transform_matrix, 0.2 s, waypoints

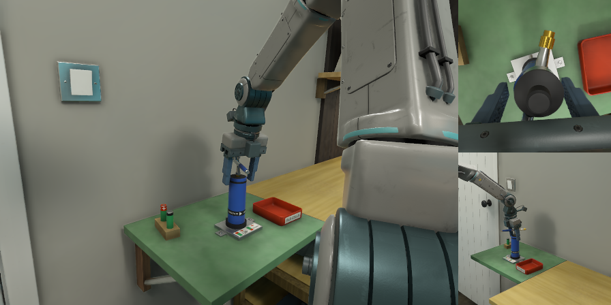R 516 -162 963, 19 1 -98, 0 -100 -1, 68. Base. Camera -28 217 1174, 83 -52 -21, -53 -85 3
matrix: 0.982 -0.003 0.190 0.516 -0.005 -1.000 0.008 -0.162 0.190 -0.009 -0.982 0.963; gripper: 0.068
base: 0.000 0.000 0.000

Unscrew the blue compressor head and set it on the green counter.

matrix: 0.981 0.018 0.191 0.516 0.016 -1.000 0.011 -0.161 0.191 -0.008 -0.981 0.957
